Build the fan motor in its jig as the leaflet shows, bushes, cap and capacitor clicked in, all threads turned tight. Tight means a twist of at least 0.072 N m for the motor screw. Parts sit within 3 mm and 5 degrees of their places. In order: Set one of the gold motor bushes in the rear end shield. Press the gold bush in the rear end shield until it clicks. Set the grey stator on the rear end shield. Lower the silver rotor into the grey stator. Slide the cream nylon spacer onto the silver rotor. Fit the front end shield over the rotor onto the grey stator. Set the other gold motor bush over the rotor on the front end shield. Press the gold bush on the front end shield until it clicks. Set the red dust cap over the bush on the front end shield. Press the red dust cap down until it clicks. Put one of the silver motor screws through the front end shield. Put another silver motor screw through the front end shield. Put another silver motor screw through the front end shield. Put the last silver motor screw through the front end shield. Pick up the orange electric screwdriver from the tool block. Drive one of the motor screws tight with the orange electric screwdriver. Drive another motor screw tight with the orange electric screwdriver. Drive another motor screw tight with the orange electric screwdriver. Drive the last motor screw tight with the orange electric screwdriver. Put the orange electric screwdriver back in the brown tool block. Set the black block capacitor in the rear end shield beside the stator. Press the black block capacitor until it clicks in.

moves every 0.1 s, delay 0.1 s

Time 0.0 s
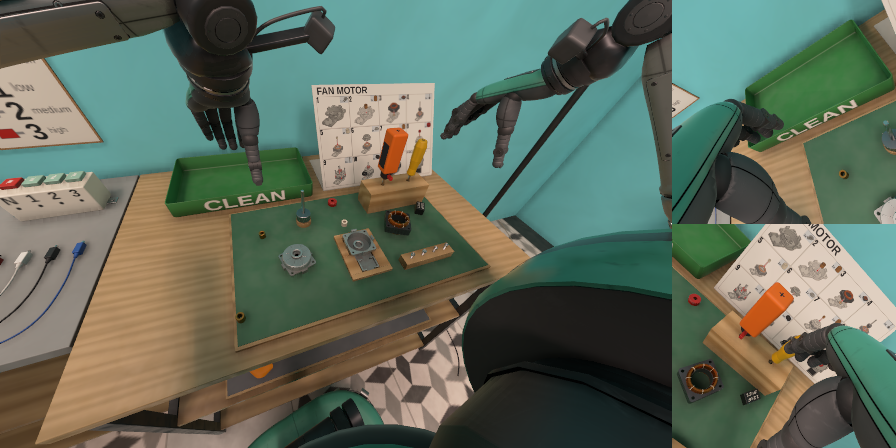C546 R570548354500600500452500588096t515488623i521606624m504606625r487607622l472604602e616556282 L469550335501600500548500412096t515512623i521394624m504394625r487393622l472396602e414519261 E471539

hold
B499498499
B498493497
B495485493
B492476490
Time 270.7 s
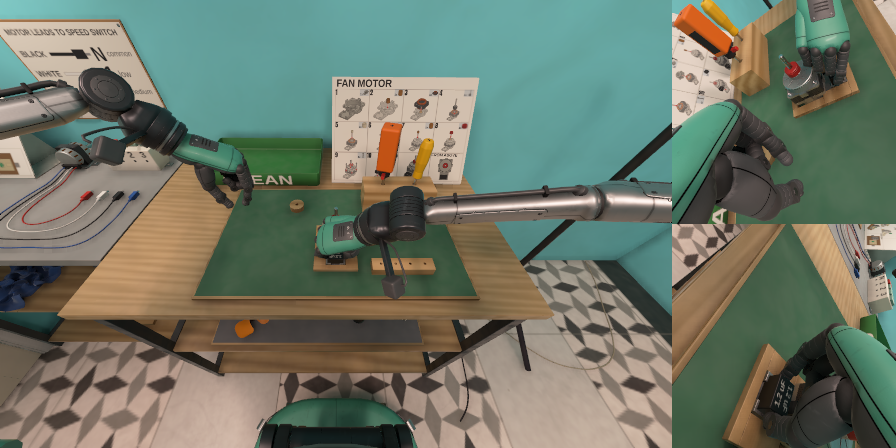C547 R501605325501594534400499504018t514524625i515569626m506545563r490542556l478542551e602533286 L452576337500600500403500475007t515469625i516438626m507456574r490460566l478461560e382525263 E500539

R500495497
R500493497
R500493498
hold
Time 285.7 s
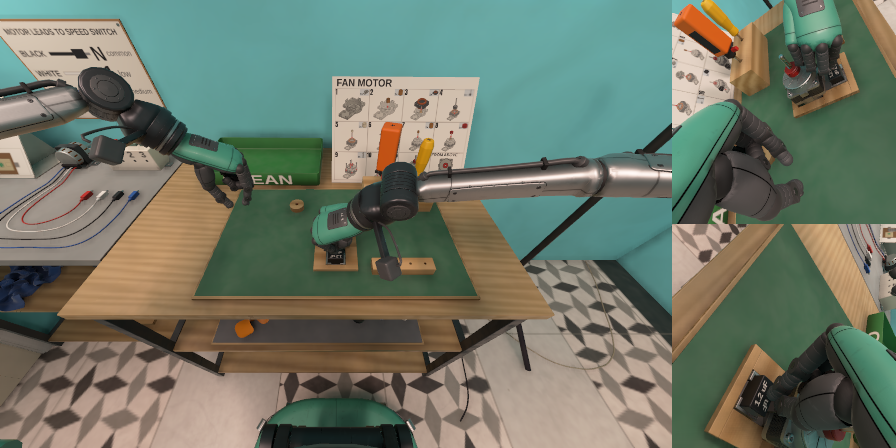C547 R501599326508595531400507504000t509542624i520547625m506544574r490540566l478539560e598528288 L452576337500600500403500475007t515469625i516438626m507456574r490460566l478461560e382525263 E500539

Ri500505501
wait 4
R500499500
R502492500499501500500t502497501i500507501 Lt500505500i499494500
R505483500498502501500t502487502i499517503 Lt500511500i499489500
R513476500496503502500t503477501i501527502 Lt500514500i499486500
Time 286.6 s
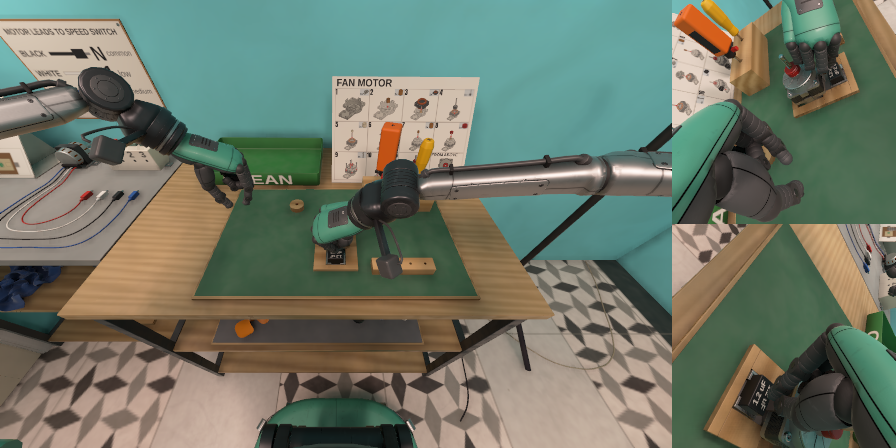C547 R502598326509595530400507505000t509541624i520549625m506544574r490540566l478539560e599528288 L452576337500600500403500475011t515471625i515435626m507456575r490460566l478461560e382525263 E500539

R522474499494504502500t502478500i500527500 Lt500510500
R532475499493505502500t502486499i499516497
R538477499492506503500i498507498e529496472
R542480498492506503500i497502499e529499469
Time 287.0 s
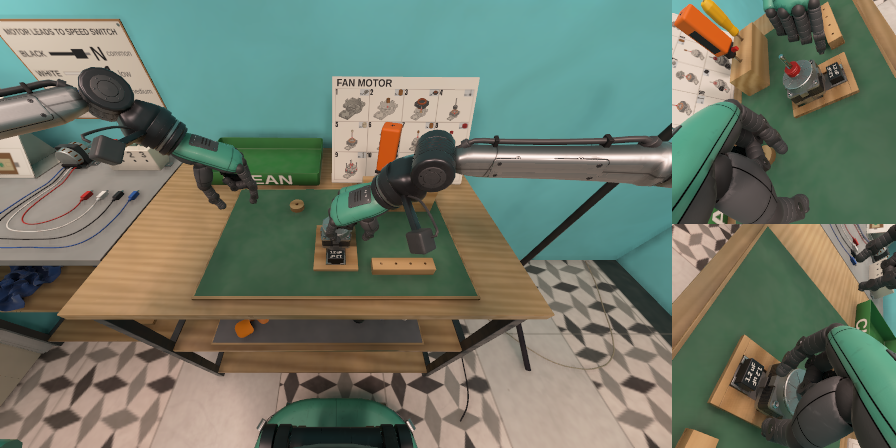C547 R511588325507597522401505511028t513517625i519576626m506544574r490540566l478539560e606525282 L452576337500600500403500475028t515483625i515423626m507456575r490460566l478461560e382525263 E500539

R543483498491506503500t501499500e525502470
R543485498491506503500i498500500e525505468
R543488499492507503500t501500500e521505469
R541491499493506503500
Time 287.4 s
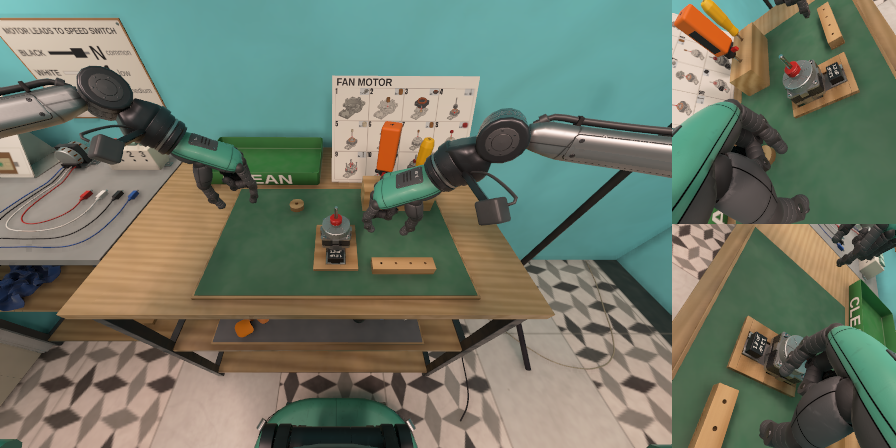C547 R529581323503599510402501519029t513516625i516577625m506544574r490540566l478539560e617526269 L452576336500600500403500475029t515483625i515423626m507456575r490460566l478461560e382525263 E500539

R536493499493505502500t501501499i499500500
R528497498494504501500t501501500
R520498500496503501500t501500500
R511499500
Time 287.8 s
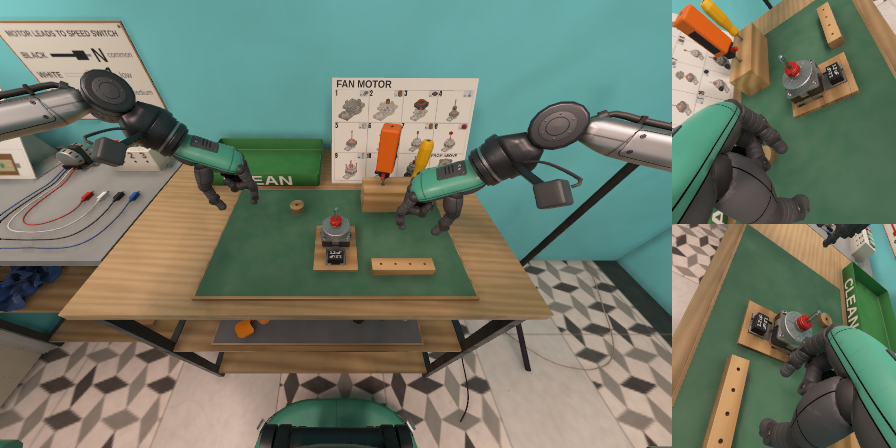C547 R542579323500600501403500526029t514517624i515577625m506544574r490540566l478539560e623528259 L452576337500600500403500475029t515483625i515423626m507456575r490460566l478461560e382525264 E500539

hold
hold
R500500500
hold
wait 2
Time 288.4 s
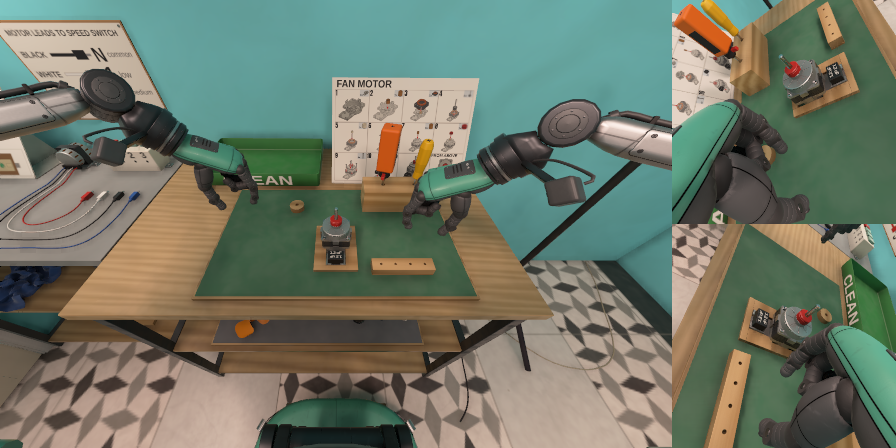C547 R544579323500600500403500526029t515517624i515577625m506544574r490540566l478539560e624529257 L452576337500600500403500475029t515483625i515423626m507456575r490460566l478461560e382525263 E500539

L501500499
hold
hold
hold
hold
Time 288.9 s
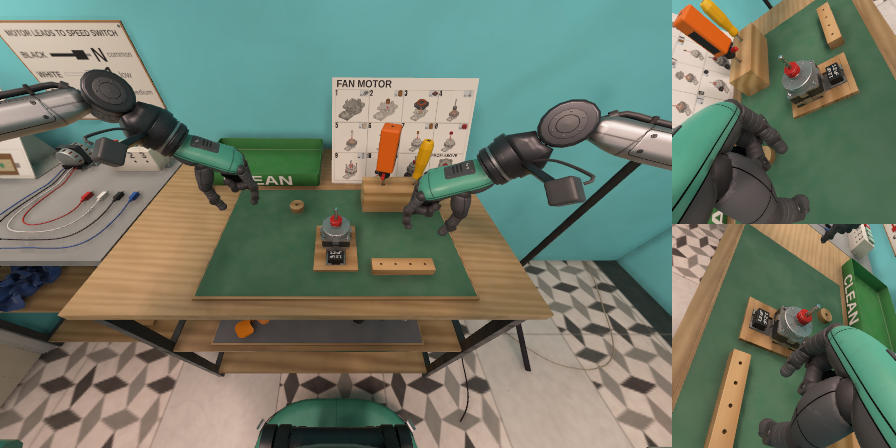C547 R544579323500600500403500526029t515517624i515577625m506544574r490540566l478539560e624529257 L452576337500600500403500475029t515483625i515423626m507456575r490460566l478461560e382525263 E500539

hold
hold
hold
hold
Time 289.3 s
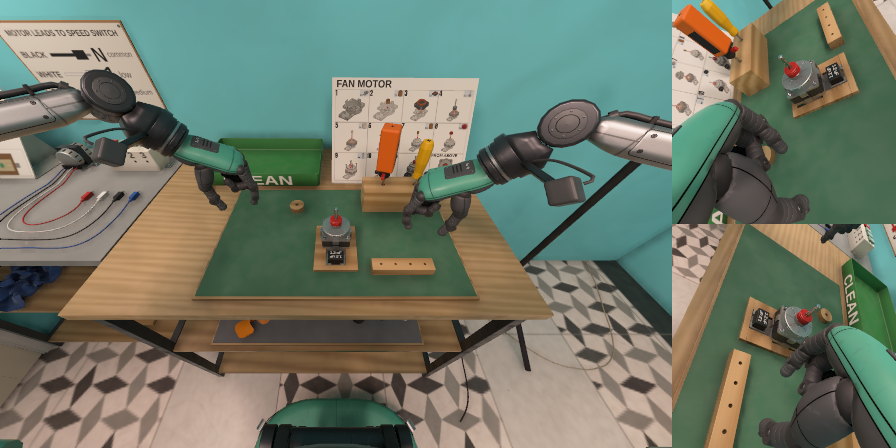C547 R544579323500600500403500526029t515517624i515577625m506544574r490540566l478539560e624529257 L452576337500600500403500475029t515483625i515423626m507456575r490460566l478461560e382525263 E500539

hold
hold
hold
hold
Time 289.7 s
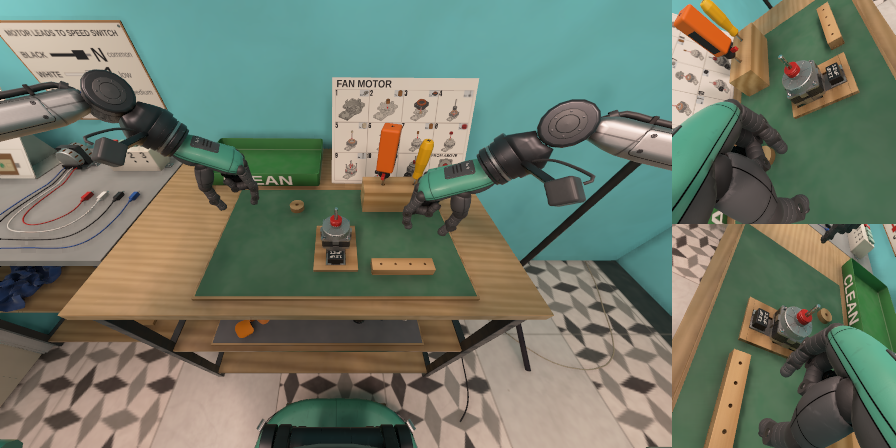C547 R544579323500600500403500526029t515517624i515577625m506544574r490540566l478539560e624529257 L452576337500600500403500475029t515483625i515423626m507456575r490460566l478461560e382525263 E500539

done
